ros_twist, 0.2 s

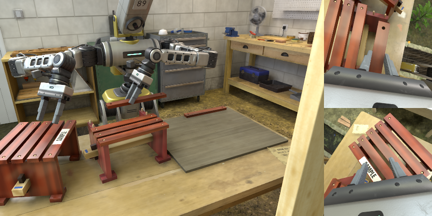R 455 -426 227, 40 -41 -82, -71 -71 0, 60. L 377 -109 220, 4 -55 -84, -100 -8 0, 33. Base. Camera 1318 -362 580, -85 36 -38, 39 92 -2

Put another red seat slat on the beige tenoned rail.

right_twist: {linear: {x: 0.000, y: 0.000, z: 0.000}, angular: {x: 0.00, y: 0.00, z: 0.00}}
right_gripper: {position: 0.060}
left_twist: {linear: {x: 0.104, y: -0.200, z: -0.033}, angular: {x: -0.02, y: 0.01, z: 0.08}}
left_gripper: {position: 0.000}
cmd_vel: {linear: {x: 0.000, y: 0.000}, angular: {z: 0.00}}
